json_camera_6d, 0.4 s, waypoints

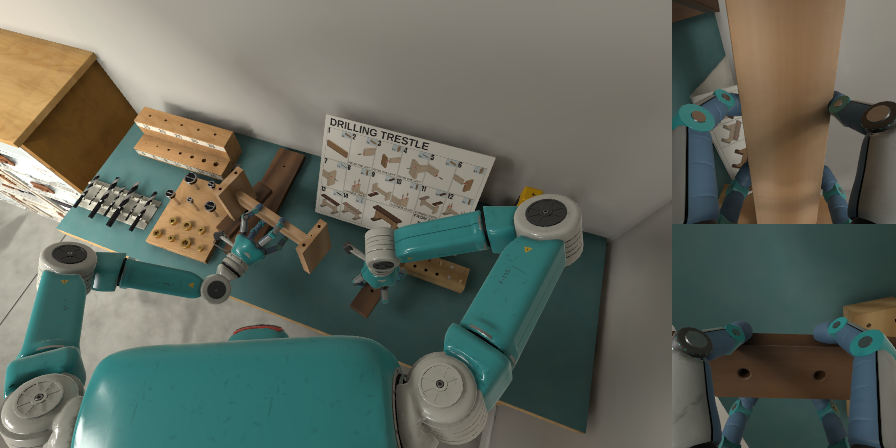R 107 143 958, 7 44 90, 98 -19 1, 69, tips 0 -42 123, 40 0 123, 0 40 123, -38 0 123. L -158 -7 978, 58 -74 34, -61 -67 -42, 78, tips 0 48 123, 44 0 123, 0 -43 122, -49 0 122. Base. Camera 1025, -7 -44 -90
{"right": {"position": [0.107, 0.143, 0.958], "rotation": [-0.175, -0.878, 0.446, 0.982, -0.189, 0.013], "gripper": 0.069, "thumb": [0.000, -0.042, 0.123], "index": [0.040, 0.000, 0.123], "middle": [0.000, 0.040, 0.123], "ring": [-0.038, 0.000, 0.123]}, "left": {"position": [-0.158, -0.007, 0.978], "rotation": [-0.546, -0.035, 0.837, -0.609, -0.670, -0.425], "gripper": 0.078, "thumb": [0.000, 0.048, 0.123], "index": [0.044, 0.000, 0.123], "middle": [0.000, -0.043, 0.122], "ring": [-0.049, 0.000, 0.122]}, "base": [0.000, 0.000, 0.000]}

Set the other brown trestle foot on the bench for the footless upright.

{"right": {"position": [0.067, 0.165, 0.996], "rotation": [-0.162, -0.881, 0.444, 0.984, -0.176, 0.009], "gripper": 0.054, "thumb": [0.000, -0.014, 0.114], "index": [0.000, 0.002, 0.105], "middle": [0.001, 0.000, 0.106], "ring": [0.001, 0.002, 0.105]}, "left": {"position": [-0.158, -0.007, 0.976], "rotation": [-0.547, -0.037, 0.836, -0.608, -0.669, -0.427], "gripper": 0.063, "thumb": [0.000, 0.004, 0.107], "index": [-0.016, -0.004, 0.087], "middle": [0.007, 0.014, 0.083], "ring": [0.006, -0.003, 0.095]}, "base": [0.000, 0.000, -0.001]}
